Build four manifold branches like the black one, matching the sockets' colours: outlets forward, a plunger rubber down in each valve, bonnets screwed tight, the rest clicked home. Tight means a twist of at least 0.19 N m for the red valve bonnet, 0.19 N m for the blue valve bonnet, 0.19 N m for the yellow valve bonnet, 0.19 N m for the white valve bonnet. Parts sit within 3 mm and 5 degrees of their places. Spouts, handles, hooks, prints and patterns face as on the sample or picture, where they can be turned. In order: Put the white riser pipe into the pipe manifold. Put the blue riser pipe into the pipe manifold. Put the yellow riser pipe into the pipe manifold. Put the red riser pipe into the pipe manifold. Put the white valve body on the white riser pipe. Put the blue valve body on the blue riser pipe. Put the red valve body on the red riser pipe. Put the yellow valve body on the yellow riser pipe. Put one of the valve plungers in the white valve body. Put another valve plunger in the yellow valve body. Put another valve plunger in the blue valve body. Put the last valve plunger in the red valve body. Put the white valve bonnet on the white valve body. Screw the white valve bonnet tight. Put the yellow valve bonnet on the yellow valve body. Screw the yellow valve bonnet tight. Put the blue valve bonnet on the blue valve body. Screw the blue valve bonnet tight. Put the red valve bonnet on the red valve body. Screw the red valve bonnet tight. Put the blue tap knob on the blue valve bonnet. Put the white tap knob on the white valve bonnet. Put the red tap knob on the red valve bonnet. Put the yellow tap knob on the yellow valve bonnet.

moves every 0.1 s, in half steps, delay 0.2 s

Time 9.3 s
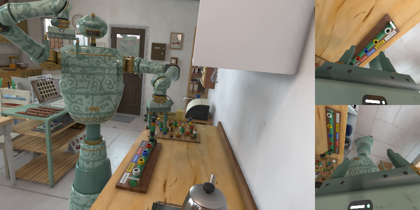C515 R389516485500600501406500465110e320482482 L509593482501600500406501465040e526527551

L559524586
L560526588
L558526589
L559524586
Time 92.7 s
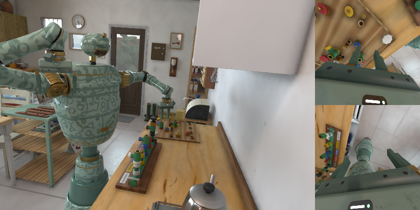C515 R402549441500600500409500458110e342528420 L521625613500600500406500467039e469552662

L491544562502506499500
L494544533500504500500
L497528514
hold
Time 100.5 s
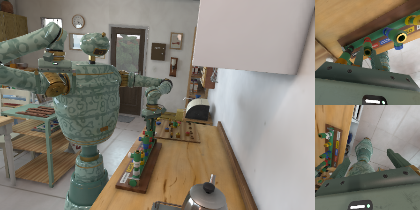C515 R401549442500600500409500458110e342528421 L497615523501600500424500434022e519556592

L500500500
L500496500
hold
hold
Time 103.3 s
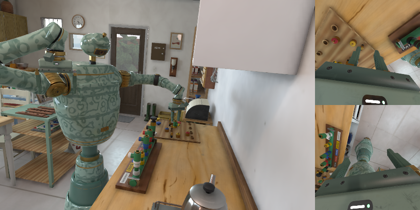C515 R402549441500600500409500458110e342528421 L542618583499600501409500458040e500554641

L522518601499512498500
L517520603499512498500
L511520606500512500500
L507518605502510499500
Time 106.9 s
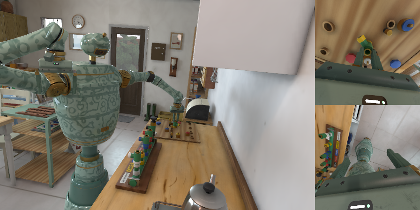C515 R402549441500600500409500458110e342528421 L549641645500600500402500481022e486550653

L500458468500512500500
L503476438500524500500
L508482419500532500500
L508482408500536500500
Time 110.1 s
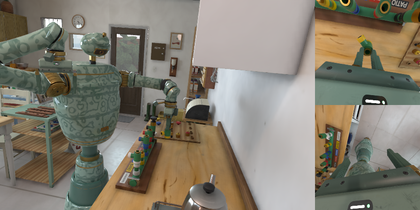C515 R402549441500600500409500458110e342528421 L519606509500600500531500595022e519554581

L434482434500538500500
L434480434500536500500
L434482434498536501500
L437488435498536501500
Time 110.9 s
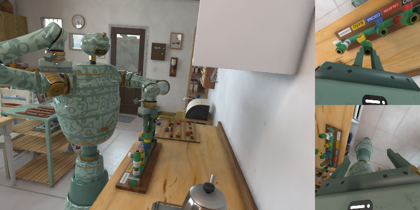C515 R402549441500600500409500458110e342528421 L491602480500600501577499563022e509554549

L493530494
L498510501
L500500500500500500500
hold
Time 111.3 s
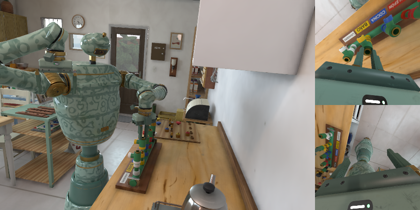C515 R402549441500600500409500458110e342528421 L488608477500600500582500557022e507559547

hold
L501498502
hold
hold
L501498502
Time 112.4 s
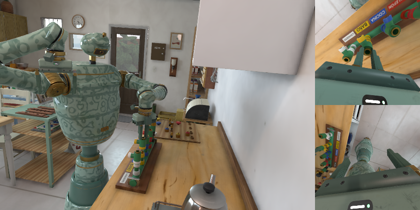C515 R402549441500600500409500458110e342528421 L488608477500600500582500557022e507559547

L497520503500496500500
L499518503
L500512500
hold
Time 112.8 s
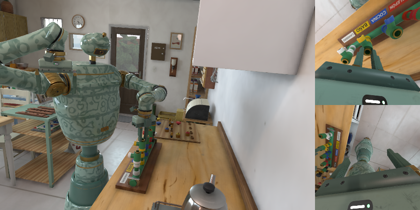C515 R402549441500600500409500458110e342528421 L488612478500600500581500558022e507562547

hold
hold
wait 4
L498512501
L498526501
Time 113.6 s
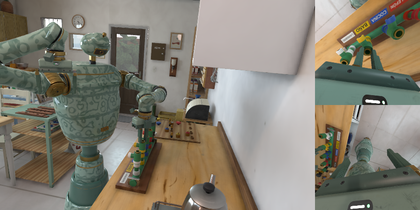C515 R402549441500600500409500458110e342528421 L488613477500600500581500558022e507562547

L500530500
L500534500
L500536500
hold
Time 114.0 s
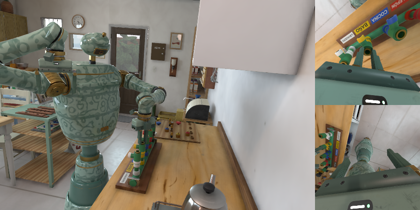C515 R401548442500600500409500458110e342528421 L488615477501600500581500558022e506564547

hold
hold
L499514503
L499498503
L498494501
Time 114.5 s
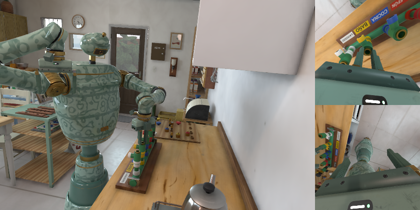C515 R402549442500600500409500458110e342528421 L488615477501600500581500558022e506564547

hold
hold
hold
L498494501500500500518
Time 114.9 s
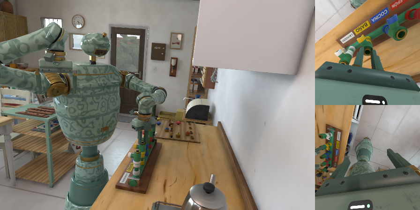C515 R402549441500600500409500458110e342528421 L488615477500600500581500558022e506564547

hold
hold
hold
L501496502
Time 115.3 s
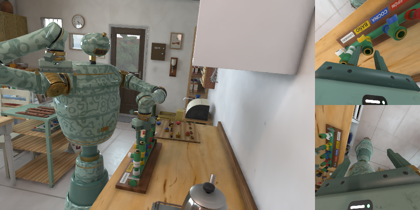C515 R402549441500600500409500458110e342528421 L488614477500600500581500558040e506563547

L501476502
L502456506
L514456524
L532470545501500502491
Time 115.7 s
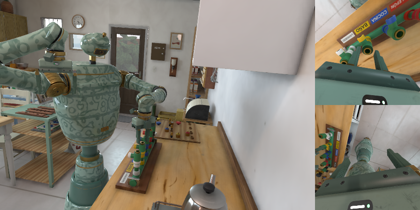C515 R402549441500600500409500458110e342528421 L488611478500600500581500558040e507560547

L547494567
L558514582
L560524588
L557526587
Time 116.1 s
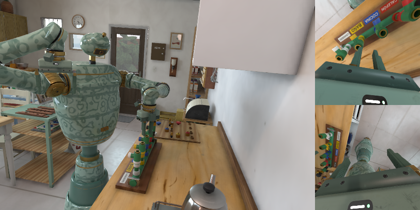C515 R402549441500600500409500458110e342528421 L496607489500600500581500558031e514559562

L556526589
L554526590e509526589
L553526591
L550524590
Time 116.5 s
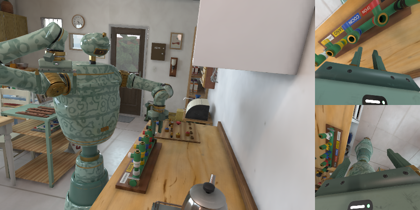C515 R402549441500600500409500458110e342528421 L509612508500600500581501558031e518564583

L547524593
L545526594
L543526595
L540524596
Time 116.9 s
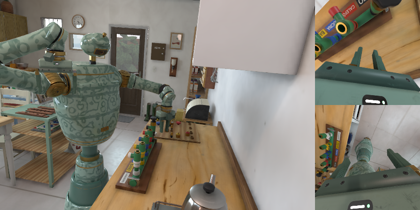C515 R402549441500600500409500458110e342528421 L520618529499600500581501558031e516567604

L535524596
L531526597
L528526601
L524524600
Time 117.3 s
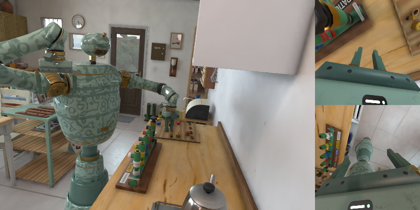C515 R402549441500600500409500458110e342528421 L528624550499600500581500558031e510567623

L522524601
L522524601
L521530599
L520538591
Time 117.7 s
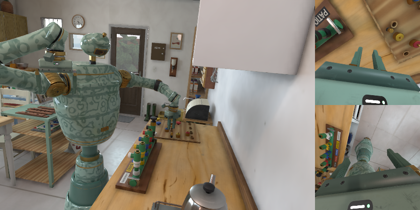C515 R402549441500600500409500458110e342528421 L534629573499600500581500558031e501561638

L514544566
L506546536
L503530514
hold
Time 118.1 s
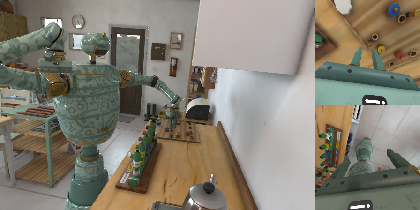C515 R402549441500600500409500458110e342528421 L537638590499600500581500558031e496559644

hold
hold
hold
hold
hold
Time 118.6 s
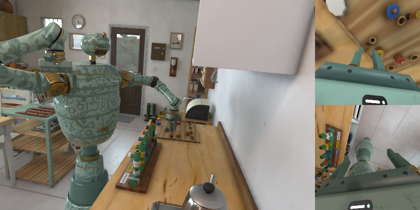C515 R402549441500600500409500458110e342528421 L538641591499600501581500558031e496559644

hold
L499512498
L500526500
L498526501
L499518503
L498510501499500498500
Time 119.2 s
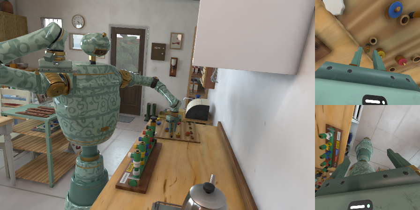C515 R402549441500600500409500458110e342528421 L538645591499600500581500558031e497561643

L500504500
hold
L500500500
L500500500500500500469
hold
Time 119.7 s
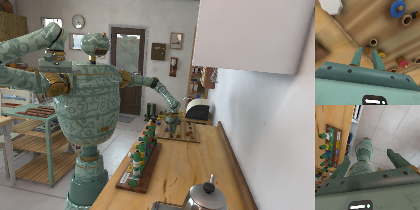C515 R402549441500600500409500458110e342528421 L538646591500600500581500558031e497561643

hold
hold
hold
hold
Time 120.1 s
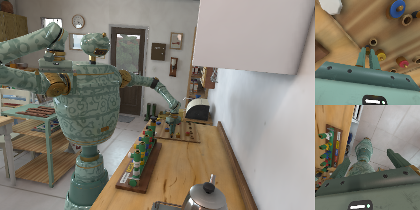C515 R402549441500600500409500458110e342528421 L538646591500600500581500558013e497561643

L498474501
L500452494
L503458466
L508472434
L512476413
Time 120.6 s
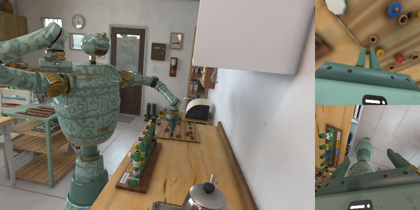C515 R402549441500600500409500458110e342528421 L538639588500600500581500558012e497560642

L512476404
L511474400e543524431
L511474400
L510474399
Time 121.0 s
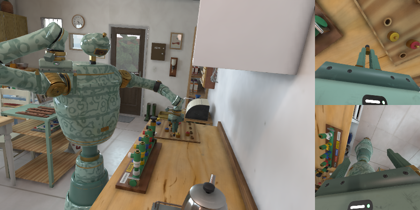C515 R402549441500600500409500458110e342528421 L541634567500600500581500558012e506567629

L510476399
L506474400499500498500
L502472400
L496472400
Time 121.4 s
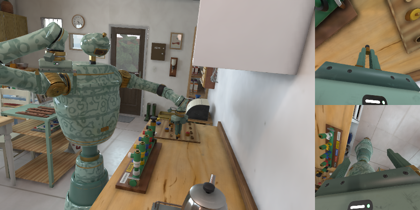C515 R402549441500600500409500458110e342528421 L543629545500600500581500558012e514570611

L489472401
L484472403
L478470403
L469470404
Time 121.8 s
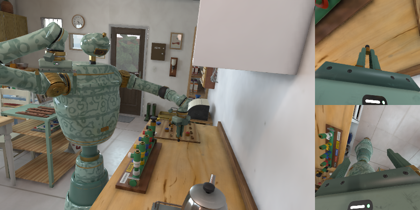C515 R402549441500600500409500458110e342528421 L541623522500600500581499558012e517569591

L462470408
L455470411
L450472415
L443472420
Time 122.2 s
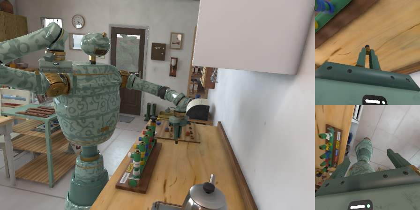C515 R402549441500600500409500458110e342528421 L533616502501600500581499558012e516566572

L436472423
L431472427
L426474431
L424474436
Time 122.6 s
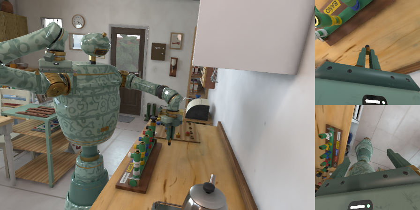C515 R402549441500600500409500458110e342528421 L520610484501600500581499558012e511561556

L422474437
L422474437
L421474435
L422476437
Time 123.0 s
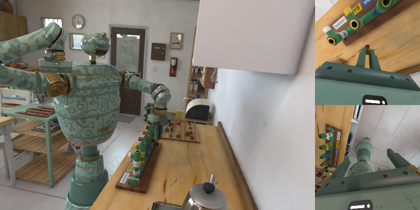C515 R402549441500600500409500458110e342528421 L503605469501600500581499559012e503557541

L423478439500498500500
L439492452
L458508467
L481510484
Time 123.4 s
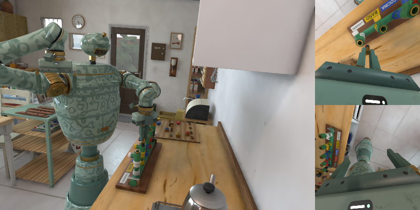C515 R402549441500600500409500458110e342528421 L487601456501600501581499559012e491553528

hold
hold
hold
hold
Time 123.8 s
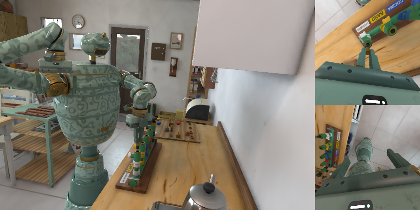C515 R402549441500600500409500458110e342528421 L484602454501600500581499559012e488554526

hold
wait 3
L499510503
L499520503
L499520503
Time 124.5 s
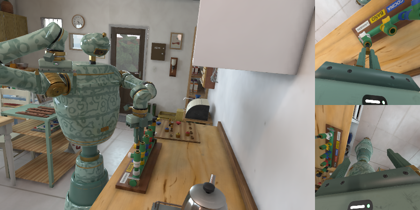C515 R402549441500600500409500458110e342528421 L484603454501600500581499559012e488554526

L501514502499500503500
L501508502
hold
hold
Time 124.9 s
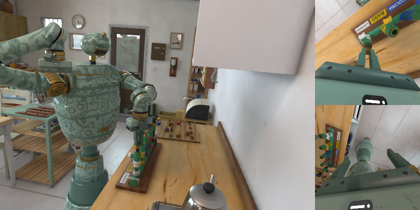C515 R402549441500600500409500458110e342528421 L484607454500600500581500559012e489557527

hold
L500512500
L500526500
L498532501
L500528500
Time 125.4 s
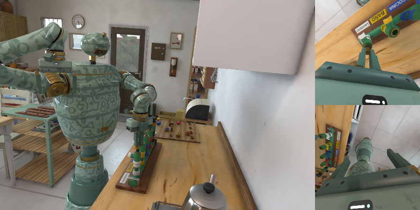C515 R402549441500600500409500458110e342528421 L484609454500600500581500559012e489558527

L500516500
hold
hold
hold
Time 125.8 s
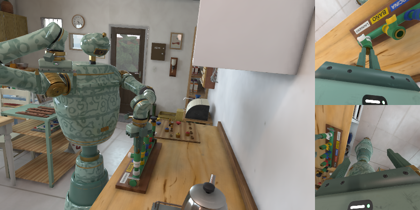C515 R402549441500600500409500458110e342528421 L484614454500600500581500559012e488561527

L499502503500500500519
hold
L500500500
L500498500
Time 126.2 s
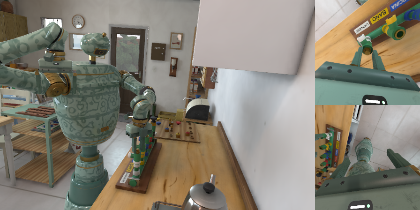C515 R402549441500600500409500458110e342528421 L484614454500600500581500559031e488561527

L498484501
L498462501
L506452515e520468511
L518458538500498500500
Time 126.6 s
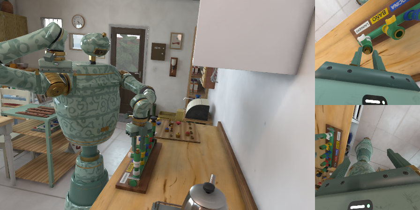C515 R402549441500600500409500458110e342528421 L484610454500600500581500559031e489559527

L532476562500496500500
L541500583500496500500
L545516594503496501500
L546520596503494501500
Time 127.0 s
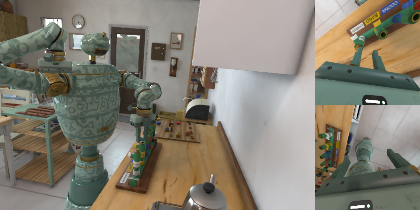C515 R402549441500600500409500458110e342528421 L490605466501600499579500561031e501556538

L546520596503494501500
L546520596503494501500
L546520596
L546522596500496500500
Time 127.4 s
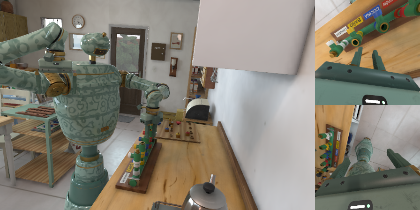C515 R402549441500600500409500458110e342528421 L500609487500600500577500564031e513559558

L544520597500494500500
L543520599503494501500
L542520597503494501500
L540522596
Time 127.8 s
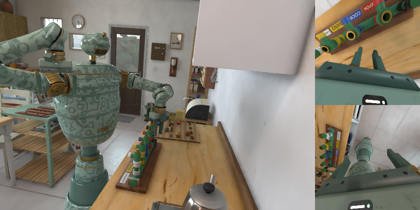C515 R402549441500600500409500458110e342528421 L510613508500600500574500567031e518562580

L538520597500496500500
L537520600502494499500
L535520600502494499500
L534518598500494500500
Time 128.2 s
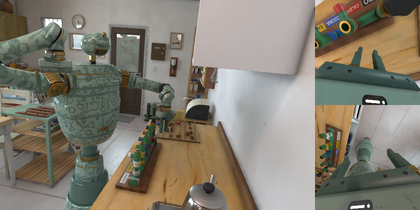C515 R402549441500600500409500458110e342528421 L518618530500600500572500570031e517564602

L531518597500494500500
L530520598502494499500
L526520600
L526518600500496500500
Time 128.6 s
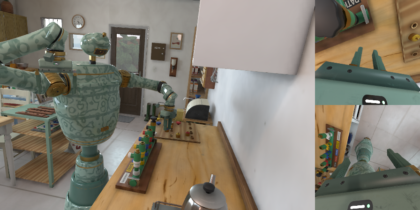C515 R402549441500600500409500458110e342528421 L525623552500600500569500573031e511564622

L524518600500494500500
L524520600500494500500
L522520601500494500500
L520518600
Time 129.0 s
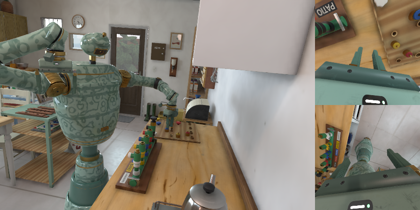C515 R402549441500600500409500458110e342528421 L531627574500600500566500575031e501559639

L518518601502496499500
L518518601502494499500
L518518603500494500500
L518518601500494500500
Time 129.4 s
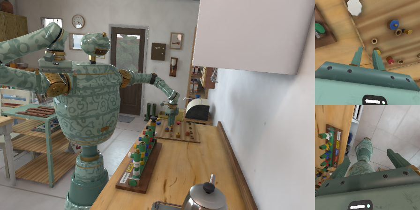C515 R402549441500600500409500458110e342528421 L535631596500600500563500578031e491552649

L518520601500494500500
L518522601500496500500
L516524586500496500500
L512530562
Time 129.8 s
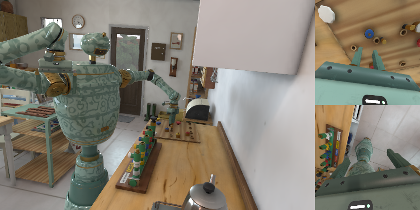C515 R402549441500600500409500458110e342528421 L539636619500600500560500580031e485546653

L508526536502498499500
L502512514
hold
hold
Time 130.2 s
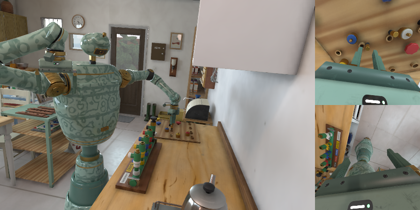C515 R402549441500600500409500458110e342528421 L541641628500600500559500581031e485547653

hold
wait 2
L501500497
hold
L499500498
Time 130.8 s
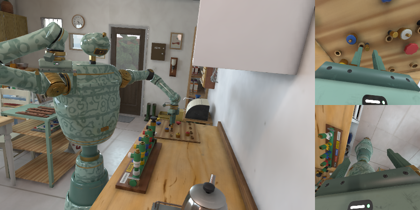C515 R402549441500600500409500458110e342528421 L541641628500600501559500581031e485547653

hold
hold
L498512501
L498524501
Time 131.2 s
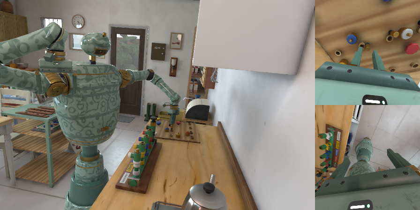C515 R402549441500600500409500458110e342528421 L541641628500600501559500581031e485547653

L500524500
L499518503
L499510503
L500504500
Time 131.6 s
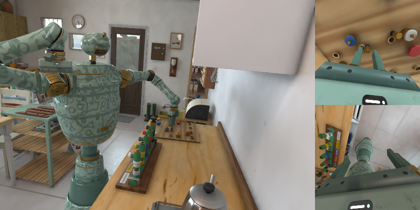C515 R402549441500600500409500458110e342528421 L540646628500600501559500581031e487549652

hold
hold
L498500501498500501470
hold
